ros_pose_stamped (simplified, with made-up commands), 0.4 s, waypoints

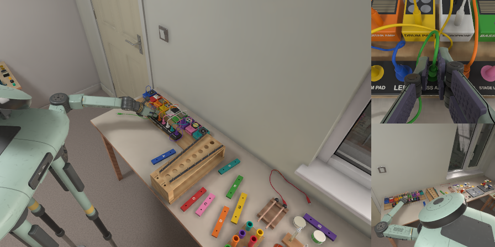R 759 -363 69, 51 -50 -70, -70 -72 0, 11. Base. Camera -392 -653 1108, 71 5 -70, 7 -100 -1
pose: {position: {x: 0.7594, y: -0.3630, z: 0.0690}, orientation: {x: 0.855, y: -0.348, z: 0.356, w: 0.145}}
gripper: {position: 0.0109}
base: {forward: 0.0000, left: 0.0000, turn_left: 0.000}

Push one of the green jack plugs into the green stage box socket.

pose: {position: {x: 0.7588, y: -0.3626, z: 0.0675}, orientation: {x: 0.861, y: -0.348, z: 0.345, w: 0.141}}
gripper: {position: 0.0213}
base: {forward: -0.0001, left: -0.0001, turn_left: 0.000}
